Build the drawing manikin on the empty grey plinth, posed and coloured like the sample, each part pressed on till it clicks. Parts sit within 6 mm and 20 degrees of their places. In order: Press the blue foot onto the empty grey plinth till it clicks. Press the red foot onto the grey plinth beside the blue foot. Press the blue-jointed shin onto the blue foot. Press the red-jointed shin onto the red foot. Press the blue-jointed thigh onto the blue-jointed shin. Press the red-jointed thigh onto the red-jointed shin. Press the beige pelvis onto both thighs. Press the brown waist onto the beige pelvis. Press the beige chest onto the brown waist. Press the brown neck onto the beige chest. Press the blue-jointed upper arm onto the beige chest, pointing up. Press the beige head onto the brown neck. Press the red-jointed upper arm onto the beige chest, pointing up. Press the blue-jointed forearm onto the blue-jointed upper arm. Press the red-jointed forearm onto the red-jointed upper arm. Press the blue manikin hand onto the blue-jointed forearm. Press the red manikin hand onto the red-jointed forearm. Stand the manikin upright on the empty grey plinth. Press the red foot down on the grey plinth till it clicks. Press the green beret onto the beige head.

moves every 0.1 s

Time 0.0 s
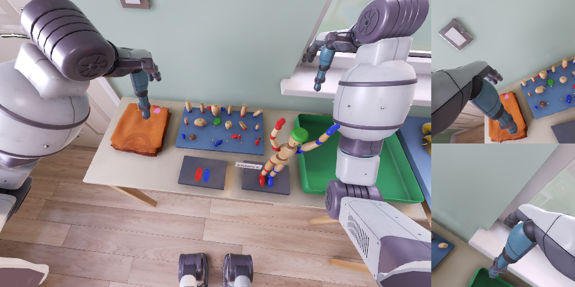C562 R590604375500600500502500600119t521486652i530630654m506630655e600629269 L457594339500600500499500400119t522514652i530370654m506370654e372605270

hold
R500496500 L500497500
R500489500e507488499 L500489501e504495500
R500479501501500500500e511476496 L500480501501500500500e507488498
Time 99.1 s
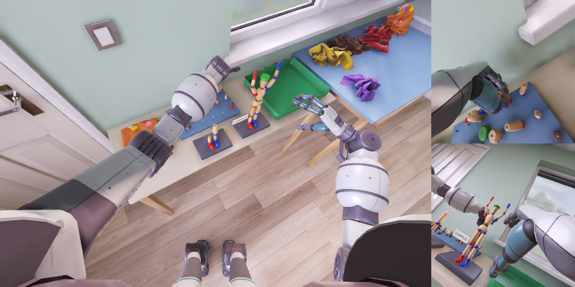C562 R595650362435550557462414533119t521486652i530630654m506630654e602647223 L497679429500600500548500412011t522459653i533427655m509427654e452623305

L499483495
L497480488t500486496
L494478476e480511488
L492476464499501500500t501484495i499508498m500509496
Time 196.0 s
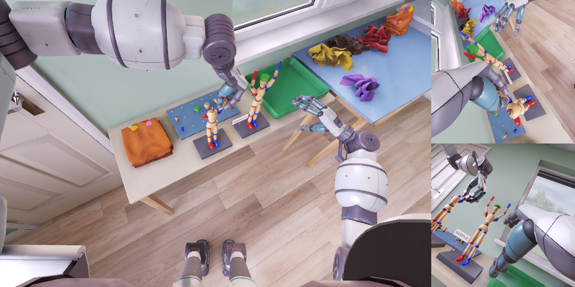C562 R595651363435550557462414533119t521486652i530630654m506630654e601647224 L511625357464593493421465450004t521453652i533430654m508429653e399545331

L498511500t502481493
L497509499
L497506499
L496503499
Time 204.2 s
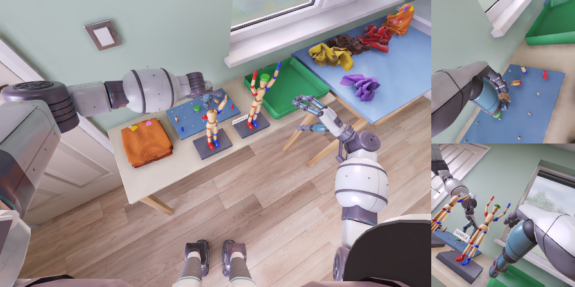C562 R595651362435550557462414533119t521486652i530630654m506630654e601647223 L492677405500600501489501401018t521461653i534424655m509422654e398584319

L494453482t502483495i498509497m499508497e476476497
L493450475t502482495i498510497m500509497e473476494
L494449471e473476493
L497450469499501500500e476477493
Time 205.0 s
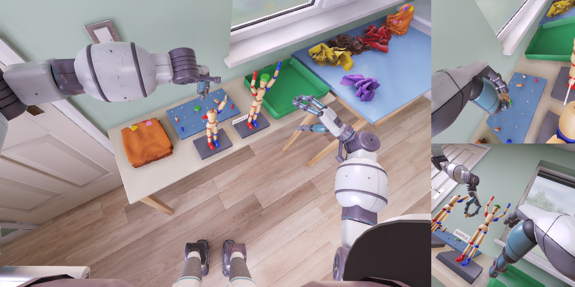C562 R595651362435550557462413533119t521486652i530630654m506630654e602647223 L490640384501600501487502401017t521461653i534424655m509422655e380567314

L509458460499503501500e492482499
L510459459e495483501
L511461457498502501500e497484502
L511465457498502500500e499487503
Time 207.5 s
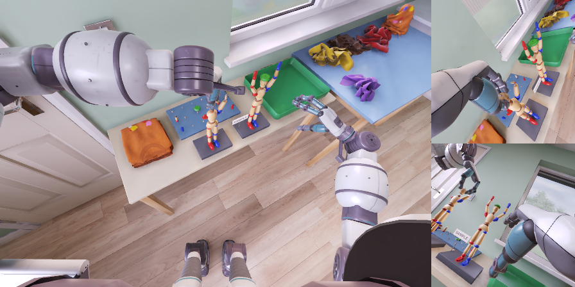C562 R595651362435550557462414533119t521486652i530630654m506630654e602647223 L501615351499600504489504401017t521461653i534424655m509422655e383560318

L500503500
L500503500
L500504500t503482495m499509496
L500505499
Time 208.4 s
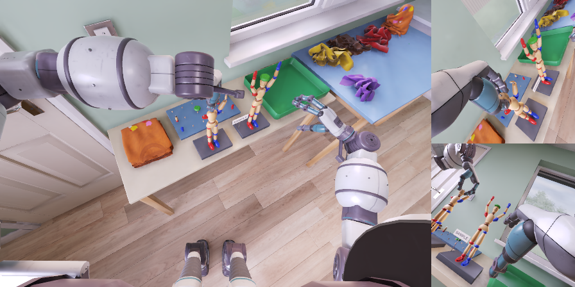C562 R595651362435550557462414533119t521486652i530630654m506630654e602647223 L501618351499600505489504401017t522461653i534424655m509423654e383562318

hold
Lt503474491i498514495m500512495
Lt504471489i497515494m499513494
Lt504470489i497516494m499515494
hold
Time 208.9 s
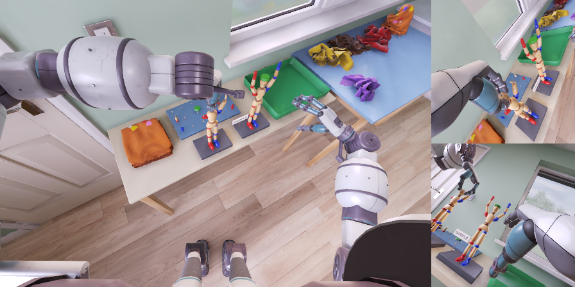C562 R595651362435550557462414533119t521486652i530630654m506630654e602647223 L501618351499600505489504401016t522460653i534424655m508423654e383562318

L500503501
L500505501m500514494
L500507500e500500500
L500509500
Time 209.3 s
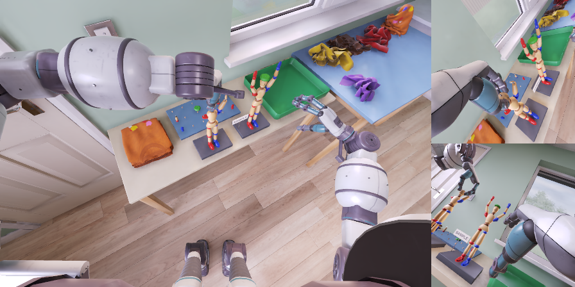C562 R595651363435550557462414533119t521486652i530630654m506630654e602647224 L501618351499600505489505401016t522460653i534424655m509423654e383562318

L500511500
L500513500
L499511500499500500500t503470489
R500501501 L499501501
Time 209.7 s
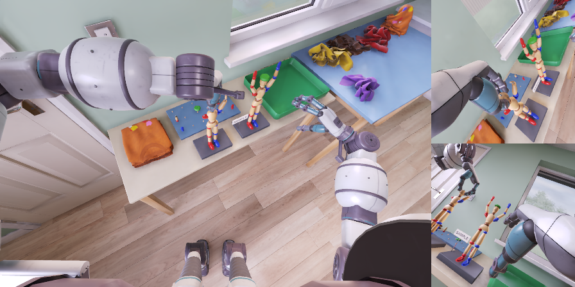C562 R595652363435550557462414533119t521486652i530630654m506630654e601647224 L501618352499600505489505401016t522460653i534424655m509423654e383562318

hold
R500499502 L500501502500500500500
L500501500
hold
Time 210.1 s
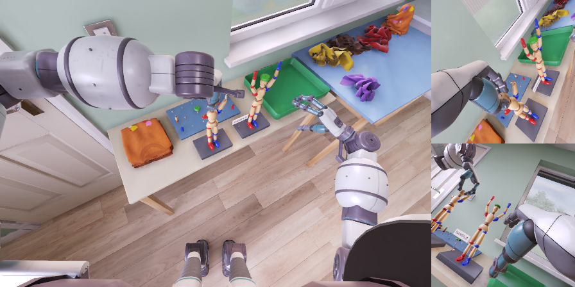C562 R595651362435550557462414533119t521486652i530630654m506630654e602647223 L501618351499600504489504401016t522460653i534424655m509423654e383562318

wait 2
Lt502473490i498514495m499512495
L500502500t501487497i499506498m500506498
Lt500501500i499500500m501500500
Li499499500m500499500
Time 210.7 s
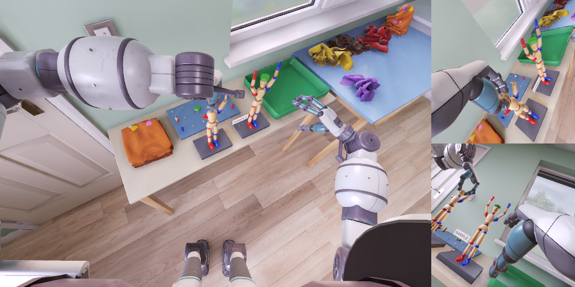C562 R595651362435550557462414533119t521486652i530630654m506630654e601647223 L501618351499600505489504401019t522462653i534423655m509422654e383562318

Li500499500
Lt500500499i500499500m500499500
Lt500501500i500498500m500498500
Lt500505500i500494500m500494500
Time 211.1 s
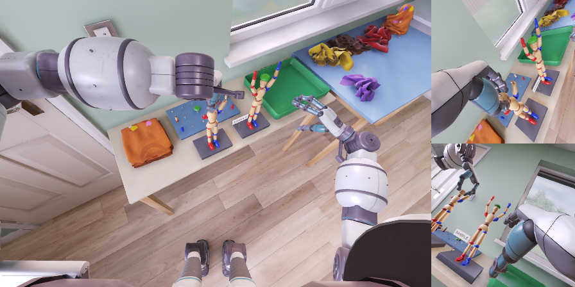C562 R595651362435550557462414533119t521486652i530630654m506630654e601647223 L501618351499600505489504401023t522464653i534421655m509420654e383562318

Lt500506500i500493499m500493499
Li500496500m500496500
Lt500501500m501500500
L500496499
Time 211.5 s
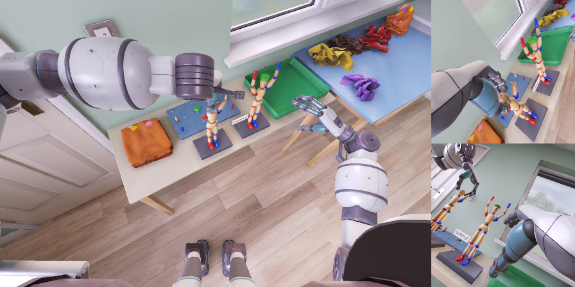C562 R595651362435550557462414533119t521486652i530630654m506630654e601647223 L501618351499600505489504401033t522469653i534416655m509415654e383562318

L500491499m500501500
L500482500
L500475500e499485503
L499475506500500499500e497484501
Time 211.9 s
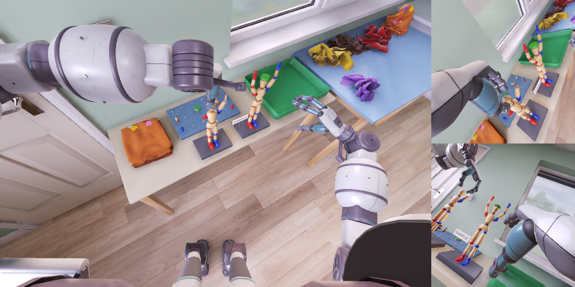C562 R595651362435550557462413533119t521486652i530630654m506630654e601647223 L501610351499600505489505401032t522468653i534416655m509416654e383559318

L497481515500499497500e493488497
L494495527501499495500e489499492
L492505538502499493500e486506489
L492517545503499491500e486513487
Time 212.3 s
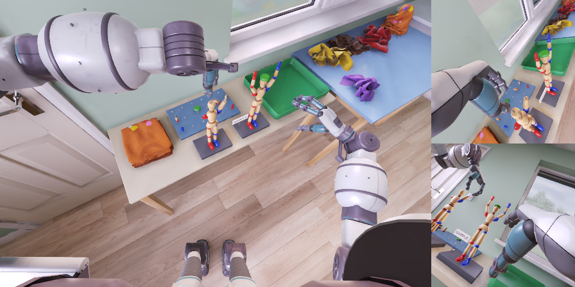C562 R595652362435550557462414533119t521486652i530630654m506630654e601647223 L499609363506600506491507401032t522468653i534416655m509416654e379557316

L493525548504499490500e489517487
L494532547504498491500e493520489
L496536545504498491500e498523491
L498540542504498492500e502525493
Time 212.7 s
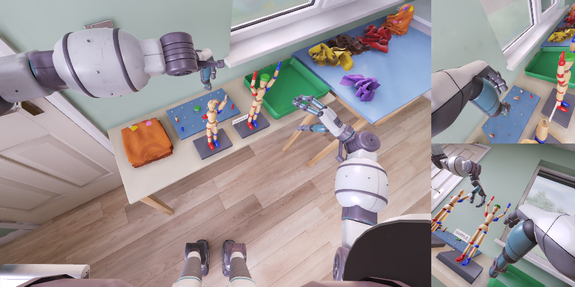C562 R595651362435550557462414533119t521486652i530630654m506630654e602647223 L498622382518598511494512401032t522468653i534416655m509416654e377564312

L499542539504498492500e504527494
L499545536504498492500e506529494
L499548534504498492500e507531493
L499549531505499492500e509532493
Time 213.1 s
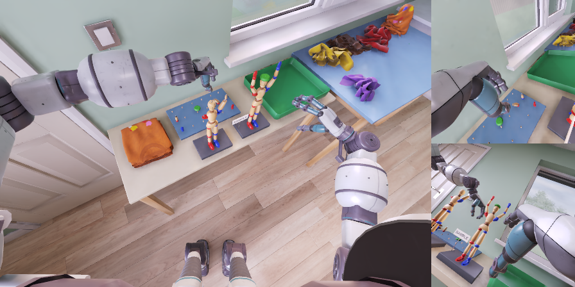C562 R595652362435550557462414533119t521486652i530630654m506630654e601647223 L498637395526595514497515401032t522468653i534416655m509416654e379575311

L500551528505499491500e511534492
L499555523505498491500e512537490
L499554521505498492500
L500552517504498493500
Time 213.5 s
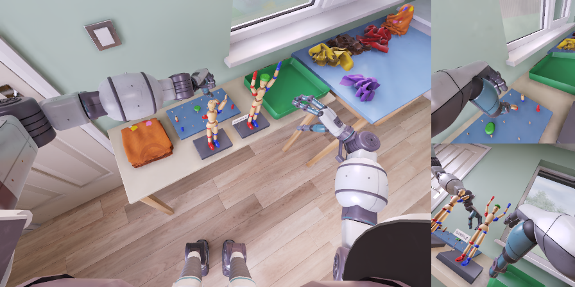C562 R595651362435550557462414533119t521486652i530630654m506630654e602647223 L498660407537590520501521402032t522468653i534416655m509416654e384588308

L500550513504498493500
L500540508503499495500e513530489
L499527504502499497500e508518492
L500512502
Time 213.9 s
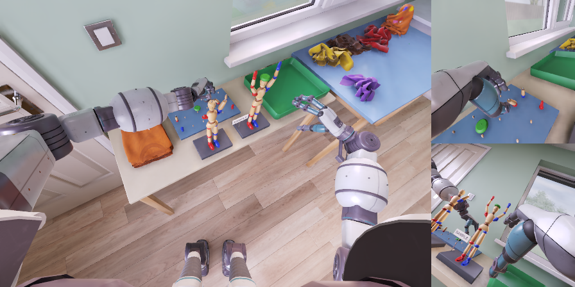C562 R595651363435550557462414533119t521486652i530630654m506630654e602647223 L498674411543587523504524403032t522468653i534416655m509416654e389599304

L500507499
hold
hold
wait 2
L503501501500501500500t500498500i500503500m500502500
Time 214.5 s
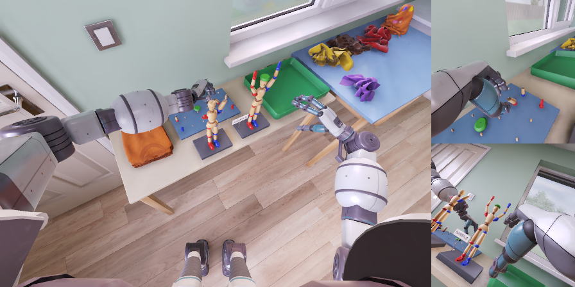C562 R595652362435550557462414533119t521486652i530630654m506630654e601647223 L498675410543587524504524403032t522468653i534416655m509416654e390601303

L507504502t500497500m500501500
L510510504500501500500t501488497i499507498m500505498
L512515505t499499500i500501500m500502500
L511516505t500495499i499503500m500503500
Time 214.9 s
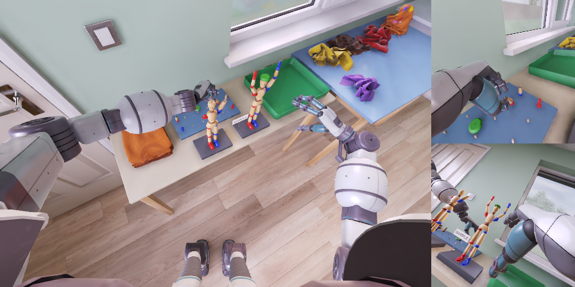C562 R595652363435550557462414533119t521486652i530630654m506630654e601647224 L501678412543587523503524403020t522461652i534421654m509419653e394603305

L508515504t499505502i500497501m500498502
L506512503i500498500m500499501
L504509502
L503505501e504502502
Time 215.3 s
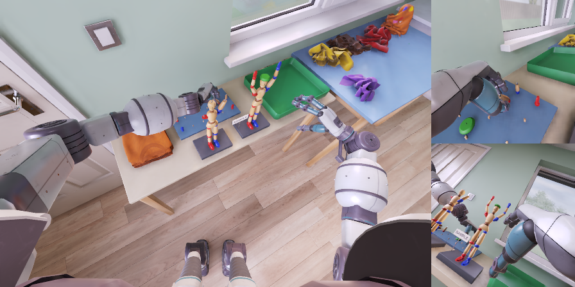C562 R595652362435550557462414533119t521486652i530630654m506630654e601647223 L504683413543587523503524403026t521465654i534419655m509418655e399606305

L502504501t500501500e502500502
hold
hold
L499500500
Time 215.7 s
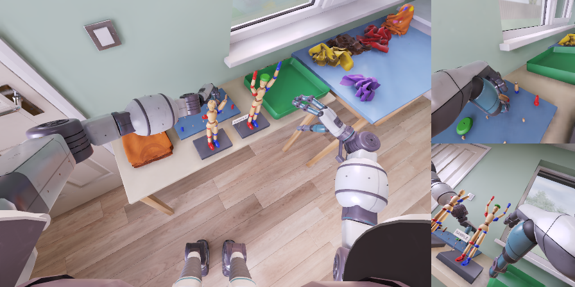C562 R595651362435550557462414533119t521486652i530630654m506630654e601647223 L505684413543587523503524403027t521466654i534419654m509418655e399606305

hold
hold
hold
Lt500495500i500503500m500504500
Lt500494500i500507500m500507500
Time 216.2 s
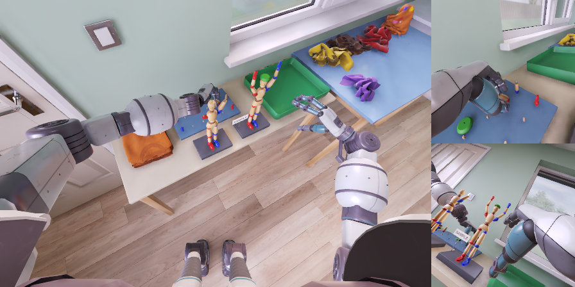C562 R595651362435550557462414533119t521486652i530630654m506630654e601647223 L505684413543587523503524403025t521465654i534419655m509419655e399606305

Lt500494500i500509500
Lt500494500i500505500m500506500
Lt500497500m500502500
Lt501488496i499505498m500506497
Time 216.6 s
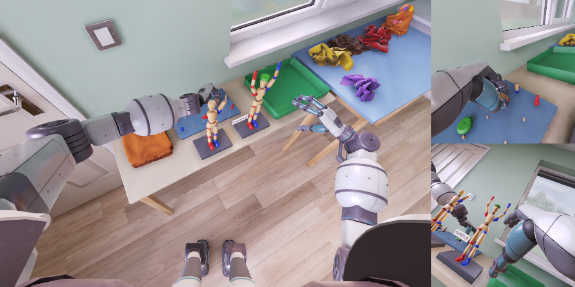C562 R595651362435550557462414533119t521486652i530630654m506630654e601647223 L505684413543587523503524403011t521458654i534427655m509426655e399606305

Lt502478492i498510496m499511495
Lt502482494i499509497m499509496
Lt502482493i498511496m499509496
Lt502483494m500505498
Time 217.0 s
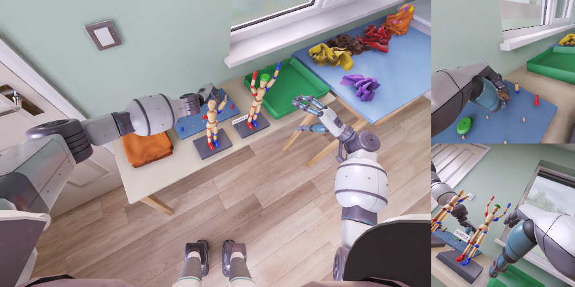C562 R595651362435550557462414533119t521486652i530630654m506630654e601647223 L505684413543587523503524403004t521453652i534427654m508431653e399606305

Lt502484494
Lt502485495
L500497500t502486496i498511497
L500492500t501487496m500503499
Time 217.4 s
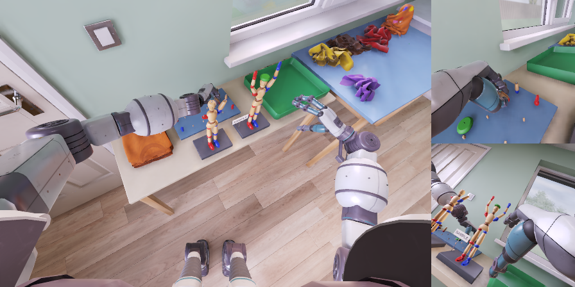C562 R595651362435550557462414533119t521486652i530630654m506630654e601647223 L505684413543587523503524403004t521453652i534427654m508431653e399606305

L500482500500501500500i498510497
L498472499t501489496i498508497m500502499
L495461495500501500500t501491497i498507497e480477504
L490454491500502500500t501492498i498506498m501501500e473470503
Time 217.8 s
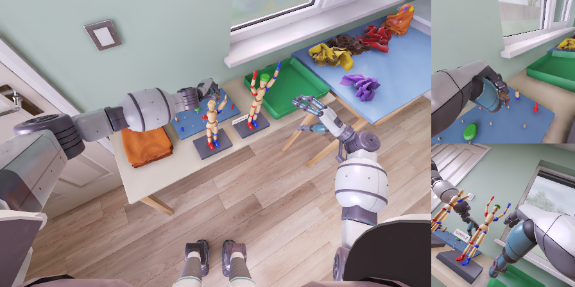C562 R595651362435550557462414533119t521486652i530630654m506630654e601647223 L504676413543587523502524403004t521454652i534428655m508431653e394600306

L486450486500503500500i498508498e467466500
L483451480500504500500t502490497i498509497e464467495
L482455473i498508497m500503499e463470490
L483457468499503500500t501492497i498507497m500501499
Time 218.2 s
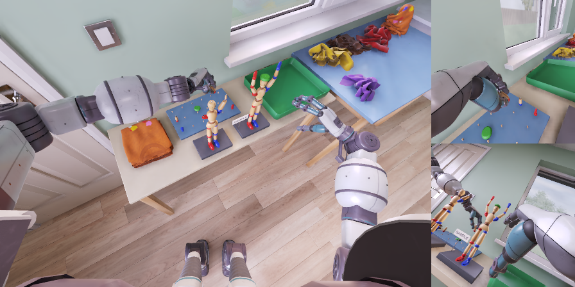C562 R595652362435550557462413533119t521486652i530630654m506630654e601647223 L498654405544587522499525403005t521454653i534428655m509431654e380588304

L485461462t501493498i498506498
L487466457t501494498
L489470453t501490497i498509497m500502500e471484478
L491472451499499500500t501489496i498510496e474486478
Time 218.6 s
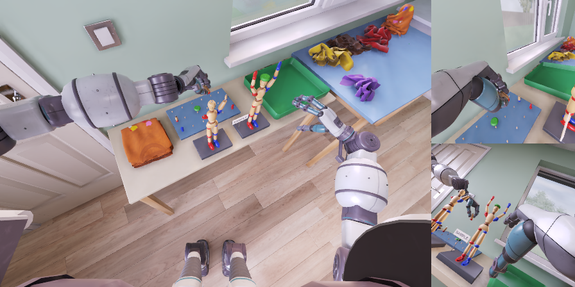C562 R595651362435550557462413533119t521486652i530630654m506630654e601647223 L492639388544587521498525403005t521454653i534427655m509430653e367581296

L493474450e477488478
L494477448499499500500i498509497m500502499e479491478
L494478448499499500500i498510497e480491478
L494478448499498500500t502487496e482492479
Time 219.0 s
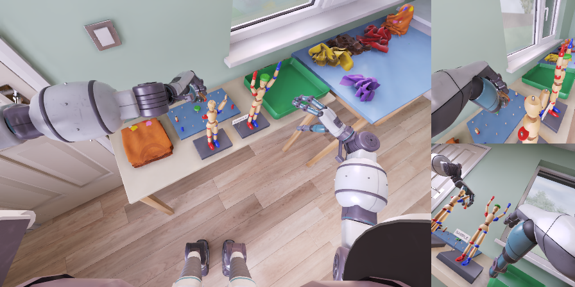C562 R595652362435550557462414533119t521486652i530630654m506630654e601647223 L489629368544587522500525403004t521454652i534428654m509431653e358577287

L495478451i498511496m500503499e483491480
L495481454e485491482
L496486464500500500500t502488496m500502499e488493486
L497493476
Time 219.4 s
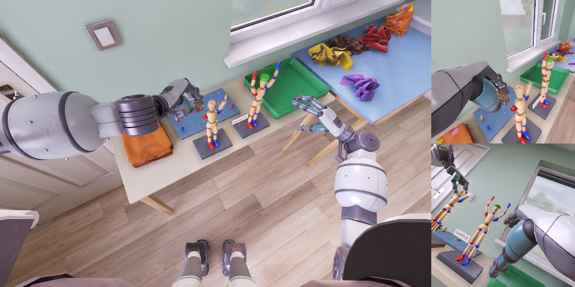C562 R595652363435550557462414533119t521486652i530630654m506630654e601647224 L487621350543587523501525403004t521454652i534428654m508431653e352574280

L499499487499500500500t502489497i498509497
Lt502491497i498508497m501500500
Lt502494498i498507497m500499500
hold
